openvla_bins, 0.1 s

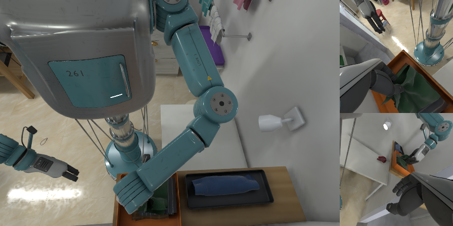R -363 215 632, 0 53 85, 95 27 -18, 33, tips 15 23 125, 21 71 126, 4 71 125. L -91 273 588, 43 43 79, 90 -27 -35, 0, tips 15 -35 126, 20 -48 125, 5 -46 125. Base. Camera 1079, 8 -51 -86

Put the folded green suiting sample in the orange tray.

128 128 128 128 128 128 87 128 128 128 128 128 128 128 128 128 128 128 128 128 128 128 0 128 128 128 128 128 128 128 128 128 128 128 128
